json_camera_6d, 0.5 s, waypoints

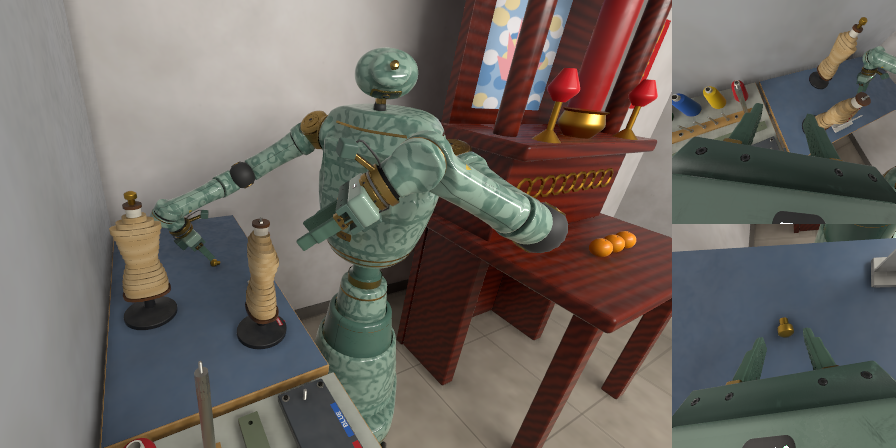R -451 101 1185, 32 64 70, 68 36 -64, 52. L -44 13 560, -81 50 29, 7 -42 91, 58. Base. Camera 1485, 8 -91 -42
{"right": {"position": [-0.451, 0.101, 1.185], "rotation": [0.661, -0.680, 0.318, 0.678, 0.358, -0.642], "gripper": 0.052}, "left": {"position": [-0.044, 0.013, 0.560], "rotation": [-0.577, -0.757, -0.307, 0.065, -0.417, 0.906], "gripper": 0.058}, "base": [0.000, 0.000, 0.000]}

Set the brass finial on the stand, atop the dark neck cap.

{"right": {"position": [-0.434, 0.137, 1.221], "rotation": [0.637, -0.696, 0.331, 0.704, 0.352, -0.617], "gripper": 0.052}, "left": {"position": [-0.044, 0.013, 0.560], "rotation": [-0.577, -0.757, -0.306, 0.065, -0.417, 0.907], "gripper": 0.058}, "base": [0.000, 0.000, 0.000]}
